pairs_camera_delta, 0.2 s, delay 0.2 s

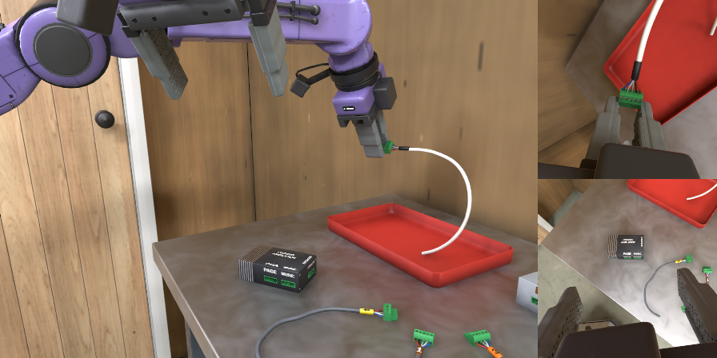R -41 -93 389, 25 58 78, 95 3 -32, 94. L 173 -56 680, 37 71 59, -44 70 -56, 18. Camera 290, -4 -97 -25

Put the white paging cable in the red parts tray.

R: position x=+0 y=+0 z=+0 grip=+1 | L: position x=-3 y=+76 z=+48 rotation rx=-1.3 ry=-4.6 rz=+0.8 grip=-18
